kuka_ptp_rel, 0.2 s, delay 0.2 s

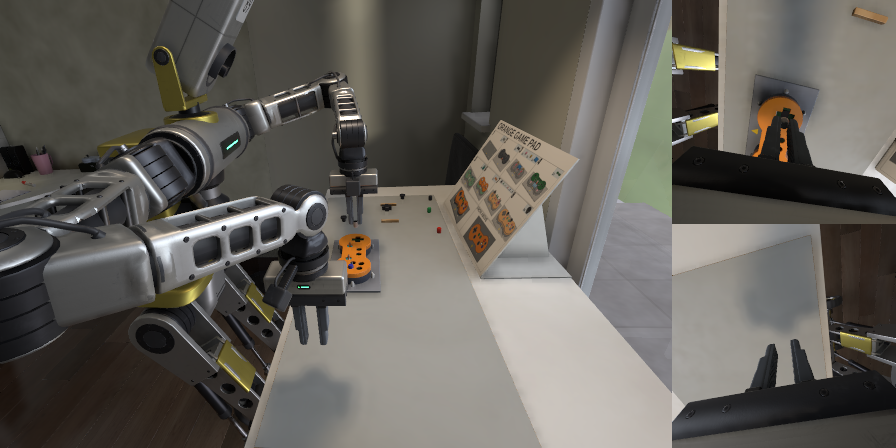R joints 114 84 -121 136 -94 83 -36, 292 -305 82, 0 0 -100, -100 5 0, 20. L joints 104 30 -107 117 -83 76 -9, 359 80 98, 0 1 -100, 100 -5 0, 10. Torso joints 382. Base. Camera 370 -725 470, -7 90 -43, 100 4 -7

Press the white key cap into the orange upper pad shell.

R: PTP_REL {A1 0.00, A2 -0.05, A3 0.00, A4 0.01, A5 0.00, A6 0.00, A7 0.06}
L: PTP_REL {A1 -1.04, A2 -7.50, A3 1.46, A4 -5.37, A5 0.67, A6 0.50, A7 2.32}
L: GRIP(0.0)
